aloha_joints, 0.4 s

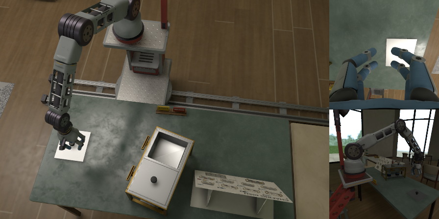R joints 14 56 81 7 39 68, 806 -146 206, 9 6 -99, 5 -100 -5, 32, tips 18 -24 147, 18 24 146, -18 24 147, -18 -24 147. Torso joints 596. Base. Camera 1263 372 1607, -45 -7 -89, -15 99 0
[0.247, 0.969, 1.422, 0.120, 0.683, 1.187, 0.26, 0.018, -0.024, 0.147, 0.018, 0.024, 0.146, -0.018, 0.024, 0.147, -0.018, -0.024, 0.147, 0.596, 0.000, 0.000, 0.000]

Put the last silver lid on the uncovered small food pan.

[0.343, 1.041, 1.487, 0.042, 0.567, 1.366, 0.25, 0.018, -0.024, 0.147, 0.018, 0.023, 0.146, -0.018, 0.023, 0.147, -0.018, -0.024, 0.147, 0.596, 0.000, 0.000, 0.000]
